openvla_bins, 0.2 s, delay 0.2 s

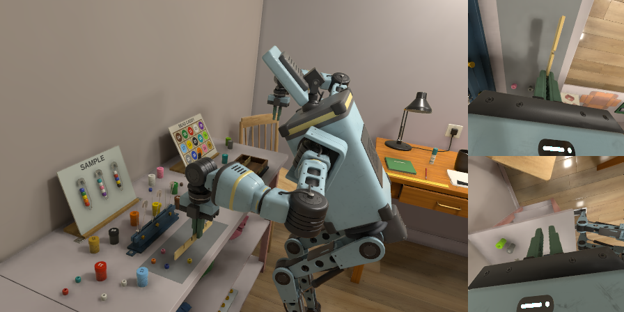R 230 -207 1862, -9 92 39, 92 23 -33, 13. L -111 235 1044, -9 92 38, 90 24 -37, 3. Base. Camera 677, 8 -92 -38

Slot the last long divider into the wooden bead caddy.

128 128 128 128 128 128 30 142 111 165 129 127 126 1 128 128 128
